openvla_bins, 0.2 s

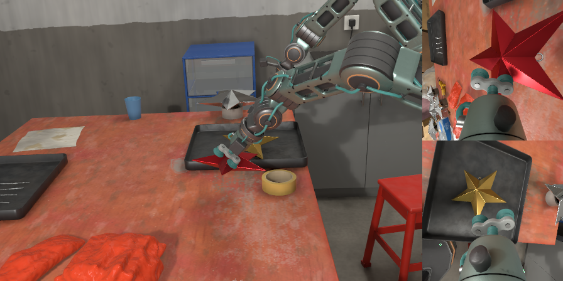R 201 -140 1604, -39 78 49, -35 -62 70, 40. L 38 48 1257, -54 62 57, 77 64 2, 0. Camera 639, -7 -93 -36

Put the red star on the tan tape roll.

128 128 128 128 128 128 255 162 122 134 128 133 116 0
